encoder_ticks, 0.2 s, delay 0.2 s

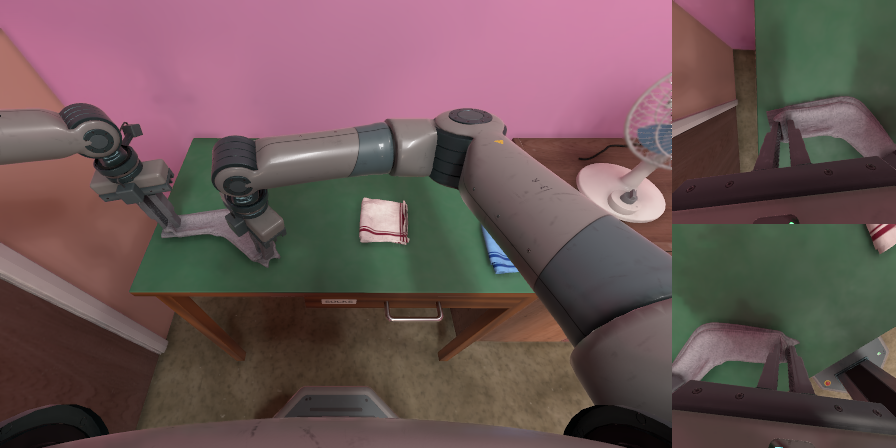R joints 76 -2 -93 98 73 -88 146, 466 158 134, 4 4 -100, -71 -70 -6, 14. L joints 98 62 -120 109 88 -64 56, 542 389 134, 1 -6 -100, 18 -98 6, 14. Torso joints 689. Base. Head 0 54. Camera 128 3 709, 58 0 -82, 0 -100 0
2910,2024,994,3166,2875,1046,3711,14,3166,2752,686,3283,3053,1314,2683,14,689,0,0,2048,2049,2667

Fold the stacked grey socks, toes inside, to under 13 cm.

2911,2041,996,3213,2876,1035,3738,24,3172,2778,690,3277,3061,1303,2650,24,689,0,0,2048,2049,2667
